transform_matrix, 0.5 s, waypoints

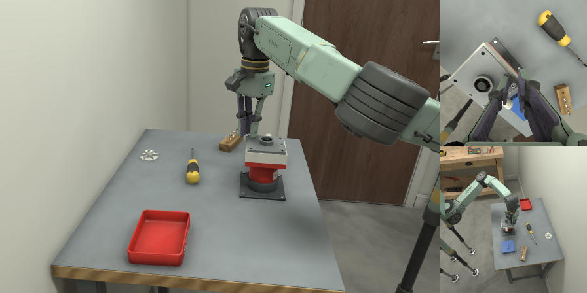R 645 -175 141, 0 1 -100, 62 -78 0, 15. Base. Camera 804 616 473, -10 -90 -43, -99 9 4
matrix: 0.781 0.624 0.003 0.645 0.624 -0.781 0.005 -0.175 0.006 -0.002 -1.000 0.141; gripper: 0.015
base: 0.000 0.000 0.000

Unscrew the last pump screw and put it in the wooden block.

matrix: 0.874 -0.486 0.002 0.645 -0.486 -0.874 0.004 -0.182 0.000 -0.004 -1.000 0.142
